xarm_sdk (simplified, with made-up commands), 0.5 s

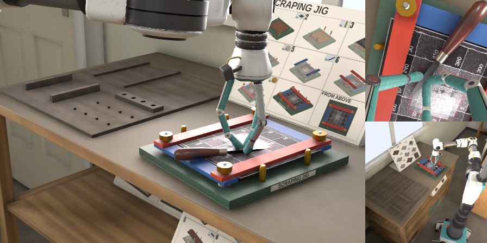R 432 -534 49, -2 2 -100, 57 82 1, 5, tips 0 -12 199, 2 6 198, -7 5 198. Base. Camera -530 -984 508, 80 49 -36, 52 -85 0
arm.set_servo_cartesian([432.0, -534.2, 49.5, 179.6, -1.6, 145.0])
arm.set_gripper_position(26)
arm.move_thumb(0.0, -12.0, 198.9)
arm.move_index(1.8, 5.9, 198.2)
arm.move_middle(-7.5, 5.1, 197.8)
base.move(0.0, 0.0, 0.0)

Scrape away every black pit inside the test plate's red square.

arm.set_servo_cartesian([462.3, -463.2, 45.8, 180.0, -1.8, 178.6])
arm.set_gripper_position(0)
arm.move_thumb(0.0, -6.0, 197.6)
arm.move_index(-2.6, -1.4, 195.9)
arm.move_middle(-2.2, 1.7, 196.6)
base.move(-0.4, -0.2, 0.0)
